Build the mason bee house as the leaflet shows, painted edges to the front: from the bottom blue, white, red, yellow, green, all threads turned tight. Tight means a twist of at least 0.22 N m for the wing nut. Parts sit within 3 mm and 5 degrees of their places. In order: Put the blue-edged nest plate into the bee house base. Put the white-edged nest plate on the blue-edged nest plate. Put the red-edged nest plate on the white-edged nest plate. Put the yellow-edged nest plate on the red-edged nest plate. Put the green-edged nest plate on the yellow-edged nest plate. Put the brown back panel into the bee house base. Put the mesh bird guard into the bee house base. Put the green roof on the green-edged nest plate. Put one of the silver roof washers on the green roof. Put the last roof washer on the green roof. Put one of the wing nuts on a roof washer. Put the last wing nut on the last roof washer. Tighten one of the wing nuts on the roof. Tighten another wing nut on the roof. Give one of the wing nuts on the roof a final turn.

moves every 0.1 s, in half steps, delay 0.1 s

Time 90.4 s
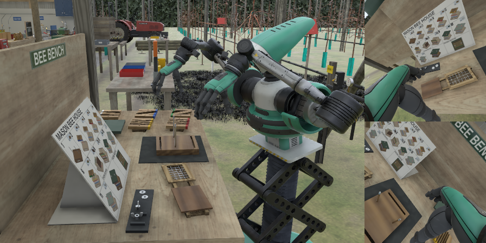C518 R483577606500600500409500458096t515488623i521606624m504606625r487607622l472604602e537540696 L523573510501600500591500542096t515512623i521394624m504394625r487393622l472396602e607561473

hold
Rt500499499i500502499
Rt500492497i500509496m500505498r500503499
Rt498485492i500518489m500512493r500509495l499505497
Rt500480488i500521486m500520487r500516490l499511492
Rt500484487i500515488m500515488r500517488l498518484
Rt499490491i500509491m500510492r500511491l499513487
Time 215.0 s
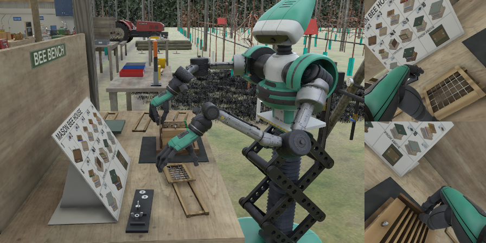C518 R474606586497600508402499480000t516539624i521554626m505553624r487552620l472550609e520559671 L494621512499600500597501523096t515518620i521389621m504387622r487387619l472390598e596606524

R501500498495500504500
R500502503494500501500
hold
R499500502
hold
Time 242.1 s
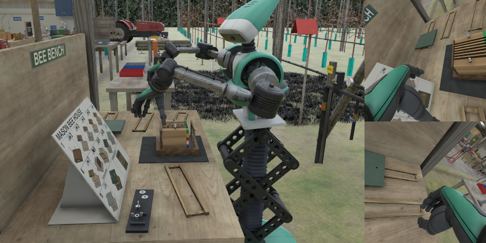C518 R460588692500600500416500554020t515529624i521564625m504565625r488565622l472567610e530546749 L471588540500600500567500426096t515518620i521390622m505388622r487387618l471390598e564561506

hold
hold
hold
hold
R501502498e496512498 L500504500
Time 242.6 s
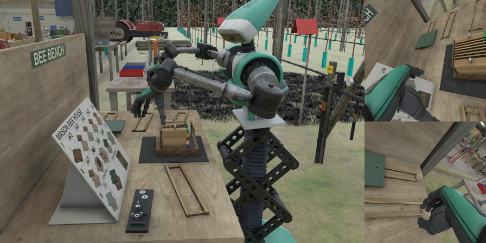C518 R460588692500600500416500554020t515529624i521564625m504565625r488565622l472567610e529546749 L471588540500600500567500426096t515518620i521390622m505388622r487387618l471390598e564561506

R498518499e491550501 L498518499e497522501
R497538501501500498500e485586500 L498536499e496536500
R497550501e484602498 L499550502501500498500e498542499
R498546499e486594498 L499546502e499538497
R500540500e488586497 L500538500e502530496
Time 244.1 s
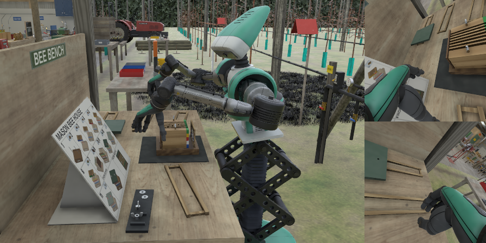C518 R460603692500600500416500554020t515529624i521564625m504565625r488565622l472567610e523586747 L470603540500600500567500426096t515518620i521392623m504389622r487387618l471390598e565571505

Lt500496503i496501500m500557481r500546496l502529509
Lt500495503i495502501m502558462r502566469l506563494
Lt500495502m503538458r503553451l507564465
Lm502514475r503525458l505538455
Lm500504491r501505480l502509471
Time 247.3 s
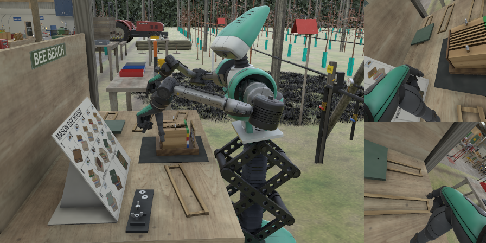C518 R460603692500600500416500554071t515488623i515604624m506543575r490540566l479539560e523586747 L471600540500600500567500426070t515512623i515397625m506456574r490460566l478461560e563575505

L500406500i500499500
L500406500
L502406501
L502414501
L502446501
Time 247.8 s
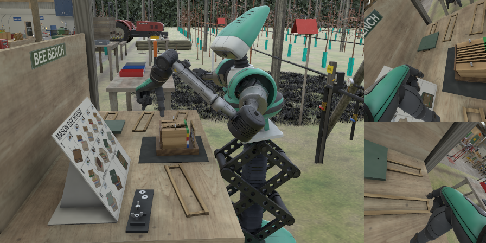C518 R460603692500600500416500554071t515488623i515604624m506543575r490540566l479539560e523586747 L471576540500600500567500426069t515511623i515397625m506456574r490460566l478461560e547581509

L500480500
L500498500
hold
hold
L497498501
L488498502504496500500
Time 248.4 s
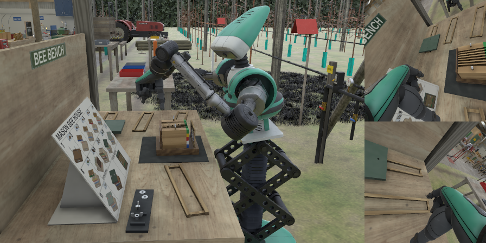C518 R460603692500600500416500554071t515488623i515604624m506543575r490540566l479539560e523586747 L471573540500600500567500426069t515511623i515397625m506456574r490460566l478461560e545581510

L472500504509490499500
L454502507513486499500
L437502511516480498500
L421502520519476497500e441516532
L405504531521472496500e431516543
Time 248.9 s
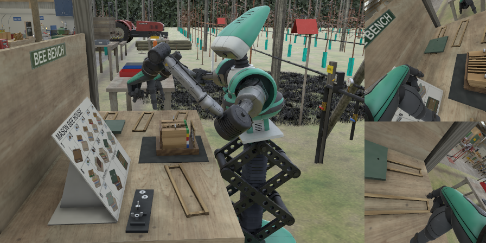C518 R460603692500600500416500554071t515488623i515604624m506543575r490540566l479539560e523586747 L459573543501599511576507435069t515511623i515397625m506456574r490460566l478461560e534583515

L396504544522470494500e424510553
L388504558521468491500e421502563
L385506576520468489500e419496573
L387506592516468487500e421488582
L392504607512468487500e426478591
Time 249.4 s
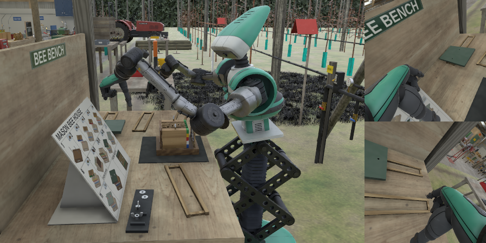C518 R460604692500600501416500554071t515488623i515604624m506543575r490540566l479539560e523586747 L430575559504595531591509460069t515511623i515397625m506456574r490460566l478461560e513582533

L402502620507468488500e435472597
L416500628502470490500e444466600
L430498629497474492500e455462600
L444496626493476495500e466460599
L459496617493476497500e476464592
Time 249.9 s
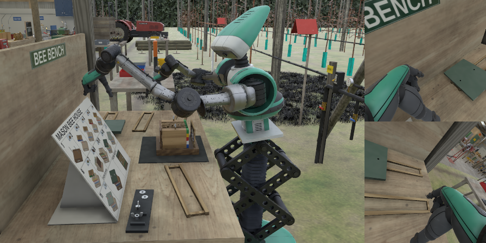C518 R460604692500600501416500554071t515488623i515604624m506543575r490540566l479539560e523586747 L407575591506594535599499485069t515511623i515397625m506456574r490460566l478461560e498572560

L470490605491478501500e484464582
L479492589490482503500e492470572
L488492573490486503500e497472561
L493494555492490503500e500480548
L496496535495494502500
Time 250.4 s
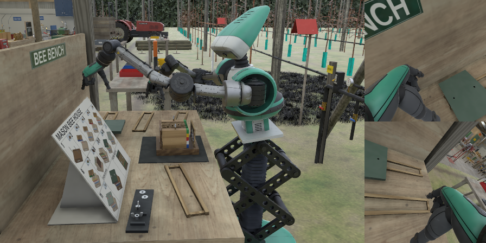C518 R460604692500600500416500554071t515488623i515604624m506543575r490540566l479539560e523586747 L400573615501596528600498502069t515511623i515397625m506456574r490460566l478461560e497564578

L498496516497496503500
L500498504499498502500
hold
hold
hold
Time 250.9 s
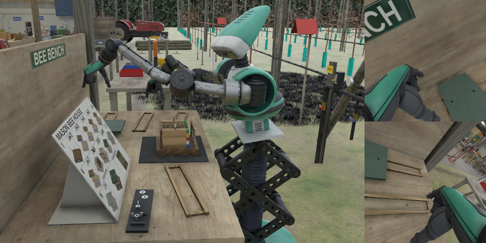C518 R460603692500600500416500554071t515488623i515604624m506543575r490540566l479539560e523585747 L400573619499597526600500505069t515511623i515397625m506456574r490460566l478461560e497563580

hold
Le500494494
L500498500e501486487
L500498500e502480484
Le503480482
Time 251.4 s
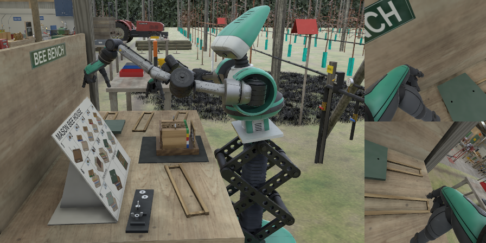C518 R460604692500600500416500554071t515488623i515604624m506543575r490540566l479539560e523586747 L400573619499597526600500504069t515511623i515397625m506456574r490460566l478461560e497561578

Le505478483
Le503480486
Le505478489
L500498500e506478491
Le507474492
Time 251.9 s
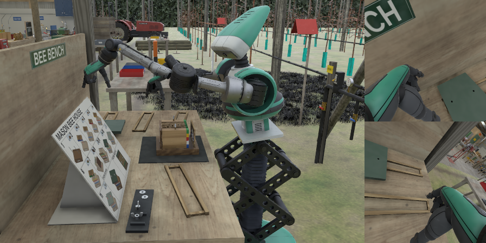C518 R460603692500600500416500554071t515488623i515604624m506543575r490540566l479539560e523585747 L400573619499597526600500505069t515511623i515397625m506456574r490460566l478461560e498555574

Le507476494
Le509472495
Le508474497
Re500502500 L502498501e507476499
Le507480503
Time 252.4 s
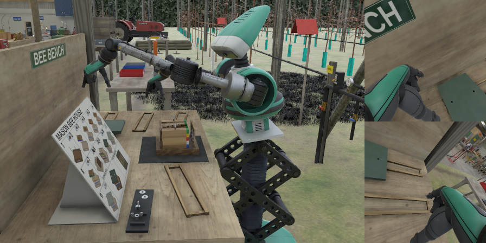C518 R460603692500600500416500554071t515488623i515604624m506543575r490540566l479539560e523586747 L400573619499597526600500505069t515511623i515397625m506456574r490460566l478461560e500548573

hold
hold
hold
hold
R455508488496488500500t500502501i500501500 L500550500
R410518478488474502500 L500600500
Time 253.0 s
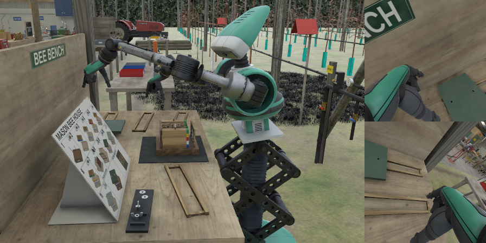C518 R456604691500600499414500551071t515488623i515604624m506543575r490540566l479539560e522586745 L400576619499597526600500505069t515511623i515397625m506456574r490460566l478461560e500548572

R390524473486470503500 L497622497e494538457
R388522474487470505500 L497618497e495536470
R391520475487470505500i500499500 L502610501e496538479
R393522476487470505500 L504602502e495538487
R392520473486470507500 L502580501
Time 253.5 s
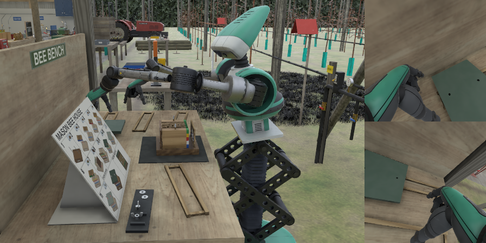C518 R427610684500599487403503525068t515490624i515603624m506543575r490540566l479539560e513590736 L400607619499597526600500505069t515511623i515397625m506456574r490460566l478461560e499558564

R392522473486470507500 L500560500
R396520475487470505500 L500530500
R406518477487474505500
R426512481489480506500
R447510487493486506500
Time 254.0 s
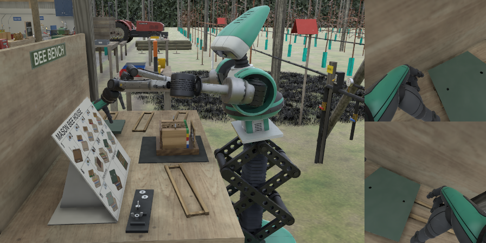C518 R402616677502597476400502500069t515490624i515603624m506543575r490540566l479539560e501590720 L400616619499597526600500505069t515511623i515397625m506456574r490460566l478461560e498562564

R470504494497492503500 L500498500
R490500498
hold
hold
hold
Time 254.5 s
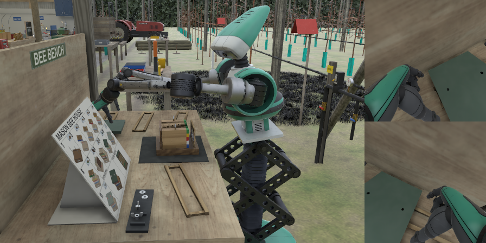C518 R398616676502597475400501497069t515490624i515603624m506543575r490540566l479539560e500589716 L400616619499597526600500505069t515511623i515397625m506456574r490460566l478461560e498562564

hold
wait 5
R499518497 L501520503
R496540494499498502500 L500540504
R495550491 L498552506
R495548491e503514497 L498550506
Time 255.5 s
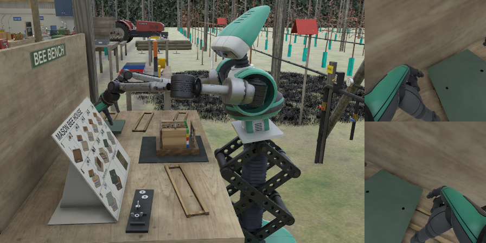C518 R397622676501597474400500496069t515490624i515603624m506543575r490540566l479539560e500592715 L400621619499597526600500504069t515511623i515397625m506456574r490460566l478461560e498565565

R497542490 L500544506499498502500
R501534492 L500536506
R502520490 L502522512
R502508486 L500510515
R502500484 L500500517e498496516
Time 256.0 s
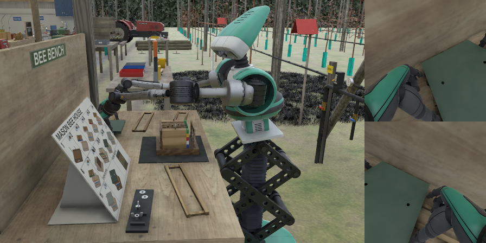C518 R397631673501597474400500496069t515490624i515603624m506543575r490540566l479539560e500594714 L400631622498597526600500505069t515511623i515397625m506456574r490460566l478461560e497570568

R503500482t501500500 L500500517e500496517
R502500479 L501500520
R501500477t505500500 L502500522t505499501
Rt507500501i504500501 L502500520t507499501
R501500481t510500501i506500501 Lt509498501
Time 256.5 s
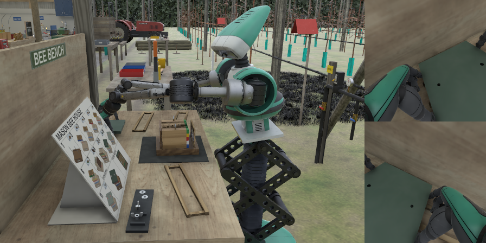C518 R397631671501597475400500497069t508490623i511604623m506543575r490540566l479539560e500594713 L399631624498597525600500506070t508511622i511397624m506456574r490460566l478461560e497569570

Rt512500501i507500501 Lt511498501i505498500
Rt514500501i508500501 Lt513498501i506498500
Rt515500501 Lt514498501
R501490481t516500501i509500501 L503488519t515497501i507498500
R501468481t517500501i510499501 L502468520t515497501i507497500
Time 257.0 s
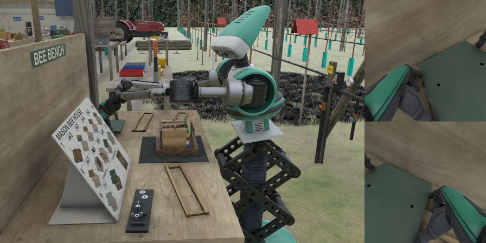C518 R397631671501597475400500497069t509490623i512604624m506543575r490540566l479539560e500594713 L399631624498597524600500506069t509510622i512397624m506456574r490460566l478461560e497569570

R502448479t517500500i509498501 L502448520t515497501i508498500
R505436478t517499500i509496502 L504438521i509498500
R506432479t517499500i508495503 L506434522t516498501i509500501
R505432478t518499500i509493503 L506432522t517497501i509501501
R505434476i509492503 L506434522t518497501e503466508
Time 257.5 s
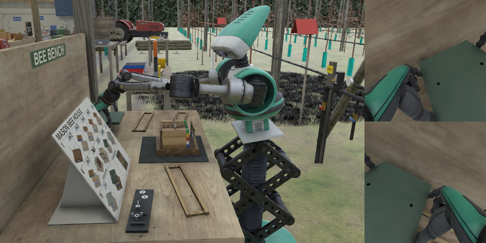C518 R396616671500597476400500497069t513490623i514603624m506543575r490540566l479539560e498588713 L399616623499597524600500506068t509508623i514394623m506456574r490460566l478461560e497563569

R506434474i509492502 L505434524t519497501i509502501
R510434476t517500499i508492502 L509434525
R517434474i508492503 L516436524504504502500i509502502
R528440475t518501500i508491503 L524440525t518497501i508503502
R536446476498498499500t519502500i508490503e504484517 L533446524504504502500
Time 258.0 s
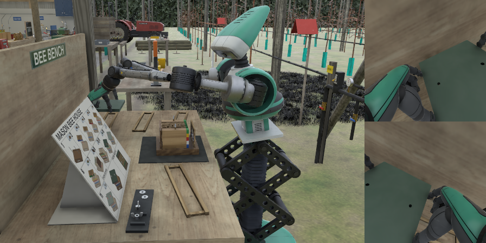C518 R399600672500597476400499498069t514488623i515601625m506543575r490540566l479539560e497582714 L401601623499597524600499506068t510508623i515395624m506456574r490460566l478461560e499555567

R538458476t517503500i508490503 L535456525
R534470475 L531470525504504502500i509503501
R525482476t517505501i508490503 L522482526
R514492476496496498500t516505501 Lt517497501
Rt514506501 L507494525i509504502
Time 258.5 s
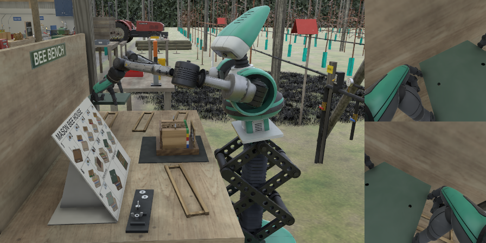C518 R405594672499597476400499499069t515487623i515600625m506543575r490540566l479539560e499581719 L406595623500597525600499505068t509509623i515396624m506456574r490460566l478461560e501551562

Rt514506501
Rt513506501 Li508505502
Rt511505501 Lt516497501i508507502 B499501500
Rt510505501i509490502 Li508508503 B495504500
Rt509505501 Li508511503 B488508501
Rt507505501i509491502 Li508512504 B480514501
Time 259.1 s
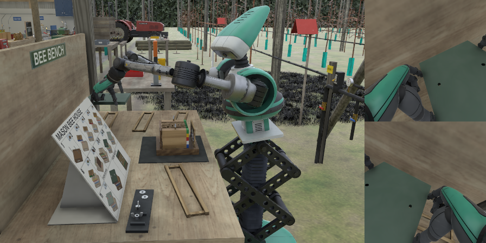C518 R406595671500597476400499499069t513488622i515601625m506543575r490540566l479539560e502581718 L407595622500597525600499505068t510509623i515397624m506456574r490460566l478461560e503551561

Rt506505501i509490503 B474519502
Ri509489503 Li508511503 B468523502
Rt506505501 B462527502
Rt508505501 B457530502
Rt507504501 B454533503
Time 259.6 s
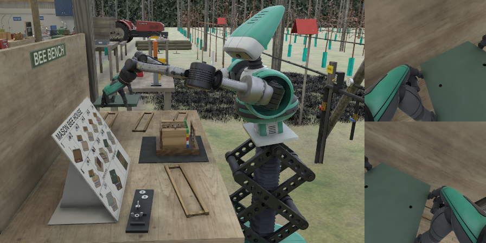C518 R423595658500597476400500499066t509490622i515600625m506543575r490540566l479539560e520581704 L425595610499597524600500507065t512509623i515402626m506456574r490460566l478461560e523551548

Rt509503501 Li508508502 B451535503
Rt509502501 Lt512497501 B449536503
Ri510489503 B448537503
B448537503
Rt508502501 Li508508502 B448536503
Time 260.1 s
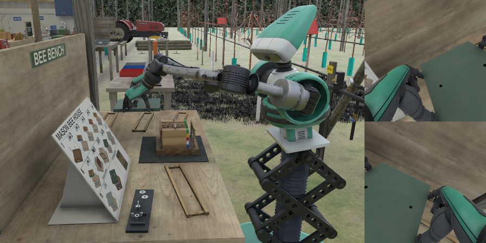C518 R451595638500597476400500498064t509492623i515600625m506543575r490540566l479539560e547581685 L453594590498597525600500508066t512510623i515403626m506456574r490460566l478461560e552551528

B450535503
Rt509501501 Lt511496501 B454533503
L504496526 B459530503
R502498477 B463526503
Rt510501500 B468522502
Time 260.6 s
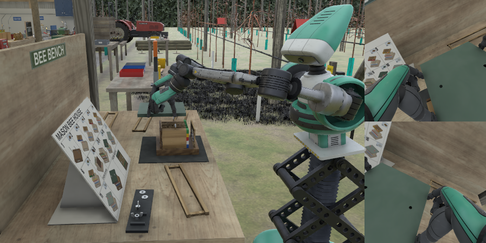C518 R477594619500597476400500497064t509492623i515599625m506543575r490540566l479539560e571581669 L480594571497597525600500509065t512510623i515403626m506456574r490460566l478461560e578551512

B474518501
B481513501
B489508501
Rt509501501 Lt511496501 B496504500
hold
